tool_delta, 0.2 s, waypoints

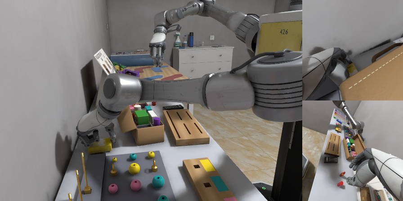R 38 151 1059, 1 100 0, -37 0 -93, 30, tips 15 27 134, 25 74 135, 7 74 135, -11 43 71. L -176 327 607, 6 91 40, 99 -10 8, 46, tips 11 -7 134, 16 -91 135, 7 -47 74, -11 -43 65. Base. Camera 354, -1 31 95, 100 3 0

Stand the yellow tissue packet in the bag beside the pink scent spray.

R500500500500500500499t500500500r500500500 L501500480500500500484t500487500i501511500m500500497r500499498 B500500500
